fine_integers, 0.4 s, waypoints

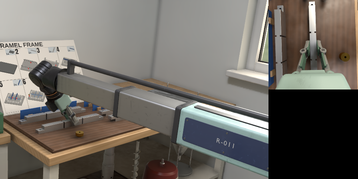R 900 -1 34, 0 -57 -82, -100 0 0, 20. Base. Camera -156 777 521, 67 -70 -26, -70 -71 9
89969,-64,3352,18767,-18721,5932,1961,0,0,0

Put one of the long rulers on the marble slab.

89926,-290,7152,18765,-18730,5936,0,0,10,0
